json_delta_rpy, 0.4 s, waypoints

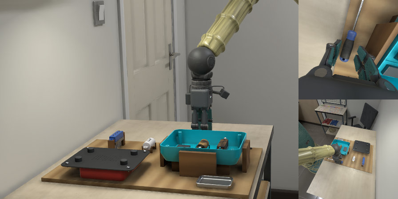R 621 -125 911, 0 0 -100, 7 100 0, 49. Base. Camera 394 1362 1339, 25 -95 -20, -97 -25 -4

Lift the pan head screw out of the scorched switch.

{"arm": {"position": {"x": -1.8, "y": 2.9, "z": 61.5}, "rotation": {"roll": -0.6, "pitch": -6.1, "yaw": -26.3}}, "base": {"forward": 0.6, "left": 0.1, "turn_left": 0.0}}
